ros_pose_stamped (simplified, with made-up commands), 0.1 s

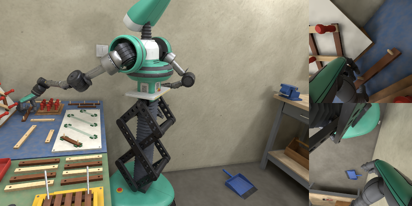R -55 -261 -18, -94 -18 -28, 29 -4 -95, 96, tips 15 -12 123, 21 106 124, 4 106 125, -13 107 122, -28 104 102. L 630 376 7, -13 16 -98, -71 -70 -2, 17, tips 17 -24 107, 17 -69 108, 6 -43 74, -10 -40 66, -22 -39 59. Base. Camera -528 1099 557, 36 -87 -34, -91 -41 9
right_pose: {position: {x: -0.0552, y: -0.2615, z: -0.0179}, orientation: {x: -0.540, y: -0.592, z: 0.479, w: 0.360}}
right_gripper: {position: 0.0960}
right_thumb: {thumb_x: 0.0150, thumb_y: -0.0120, thumb_z: 0.1231}
right_index: {index_x: 0.0211, index_y: 0.1057, index_z: 0.1242}
right_middle: {middle_x: 0.0040, middle_y: 0.1064, middle_z: 0.1253}
right_ring: {ring_x: -0.0125, ring_y: 0.1067, ring_z: 0.1216}
right_little: {little_x: -0.0281, little_y: 0.1044, little_z: 0.1022}
left_pose: {position: {x: 0.6303, y: 0.3758, z: 0.0070}, orientation: {x: -0.917, y: 0.385, z: 0.093, w: 0.047}}
left_gripper: {position: 0.0170}
left_thumb: {thumb_x: 0.0173, thumb_y: -0.0242, thumb_z: 0.1067}
left_index: {index_x: 0.0173, index_y: -0.0691, index_z: 0.1078}
left_middle: {middle_x: 0.0057, middle_y: -0.0433, middle_z: 0.0744}
left_ring: {ring_x: -0.0099, ring_y: -0.0401, ring_z: 0.0663}
left_little: {little_x: -0.0216, little_y: -0.0394, little_z: 0.0592}
base: {forward: 0.0000, left: 0.0000, turn_left: 0.000}

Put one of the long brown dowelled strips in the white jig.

right_pose: {position: {x: -0.0553, y: -0.2615, z: -0.0178}, orientation: {x: -0.540, y: -0.592, z: 0.479, w: 0.360}}
right_thumb: {thumb_x: 0.0149, thumb_y: -0.0120, thumb_z: 0.1231}
right_index: {index_x: 0.0211, index_y: 0.1056, index_z: 0.1243}
right_middle: {middle_x: 0.0039, middle_y: 0.1063, middle_z: 0.1253}
right_ring: {ring_x: -0.0126, ring_y: 0.1067, ring_z: 0.1216}
left_pose: {position: {x: 0.6304, y: 0.3758, z: 0.0016}, orientation: {x: -0.917, y: 0.385, z: 0.092, w: 0.048}}
left_gripper: {position: 0.0167}
left_thumb: {thumb_x: 0.0172, thumb_y: -0.0248, thumb_z: 0.1064}
left_index: {index_x: 0.0173, index_y: -0.0691, index_z: 0.1077}
left_middle: {middle_x: 0.0057, middle_y: -0.0433, middle_z: 0.0745}
left_ring: {ring_x: -0.0099, ring_y: -0.0401, ring_z: 0.0664}
left_little: {little_x: -0.0214, little_y: -0.0394, little_z: 0.0592}
